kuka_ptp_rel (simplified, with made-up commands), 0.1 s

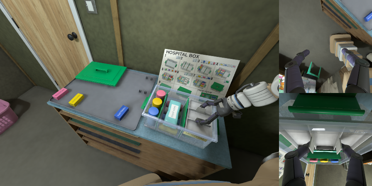R joints 111 99 -125 120 -51 6 -29, 306 -406 112, 34 40 -85, -76 65 0, 65, tips 0 -42 146, 0 40 147. L joints 154 31 -139 95 -82 49 -137, 368 349 384, 0 0 -100, 0 -100 0, 91, tips 0 54 146, 0 -53 147. Torso joints 529. Base. Head -18 46. Camera 95 -26 599, 66 -21 -72, -31 -95 0

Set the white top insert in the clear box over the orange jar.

R: PTP_REL {A1 -0.60, A2 -0.29, A3 -0.65, A4 -0.32, A5 1.18, A6 -0.20, A7 -0.37}
R: GRIP(49.8)
L: GRIP(91.7)
